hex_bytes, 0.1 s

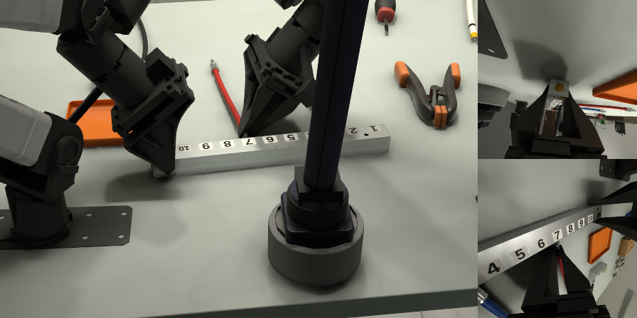R 7 557 854, -60 80 -10, -78 -61 -15, 10. L -97 561 800, 61 78 11, -17 0 99, 30. Camera 578, 0 58 82, 100 1 0

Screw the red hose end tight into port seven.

800812801A5F8067F9FEE800800800800800800BC3
